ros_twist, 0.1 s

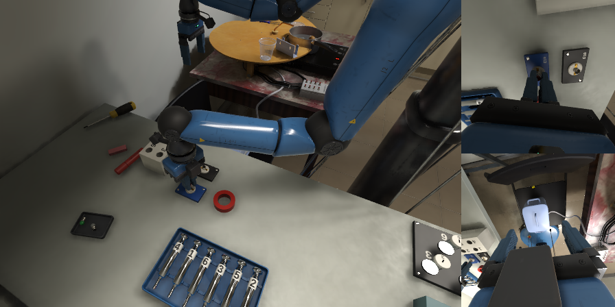R 643 -80 177, 0 0 -100, 0 -100 0, 94. L 420 352 45, 0 0 -100, -32 -95 0, 10. Base. Camera 156 644 606, 27 -59 -76, -91 -42 0

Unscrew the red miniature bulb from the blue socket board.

right_twist: {linear: {x: 0.000, y: 0.000, z: 0.000}, angular: {x: 0.00, y: 0.00, z: 0.00}}
right_gripper: {position: 0.094}
left_twist: {linear: {x: 0.000, y: 0.000, z: 0.000}, angular: {x: 0.00, y: -0.01, z: 1.75}}
left_gripper: {position: 0.025}
cmd_vel: {linear: {x: 0.000, y: 0.000}, angular: {z: 0.00}}
